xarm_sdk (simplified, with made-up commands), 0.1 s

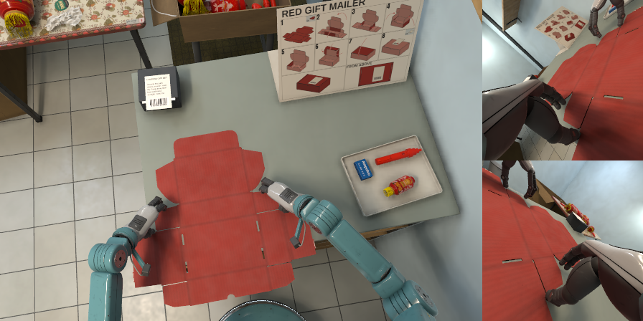R 524 -101 822, 13 11 -98, 82 54 17, 57, tips 16 11 124, 21 83 126, 4 82 125. L 526 239 821, 13 -11 -98, -82 55 -17, 56, tips 15 -12 125, 21 -83 126, 4 -83 125. Base. Camera 302 35 1952, 30 -6 -95, -18 -98 0
right.set_servo_cartesian([524.0, -101.4, 821.7, 170.0, -1.1, 123.7])
right.set_gripper_position(503)
right.move_thumb(15.6, 10.9, 124.4)
right.move_index(21.0, 83.0, 125.6)
right.move_middle(4.2, 82.5, 125.4)
left.set_servo_cartesian([525.6, 238.8, 821.0, -170.1, -1.2, -124.0])
left.set_gripper_position(497)
left.move_thumb(15.1, -12.0, 124.6)
left.move_index(21.0, -83.1, 125.6)
left.move_middle(4.2, -83.2, 125.3)
base.move(0.0, 0.0, 0.0)

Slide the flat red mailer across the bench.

right.set_servo_cartesian([522.5, -98.8, 820.6, 169.9, -1.2, 124.0])
right.set_gripper_position(512)
right.move_thumb(16.1, 10.2, 124.9)
right.move_index(21.0, 83.2, 125.6)
right.move_middle(4.2, 82.0, 125.3)
left.set_servo_cartesian([523.6, 241.8, 820.3, -170.2, -1.4, -124.1])
left.set_gripper_position(519)
left.move_thumb(14.9, -9.7, 123.9)
left.move_index(21.0, -83.3, 125.6)
left.move_middle(4.2, -83.4, 125.4)
base.move(0.0, 0.2, 0.0)
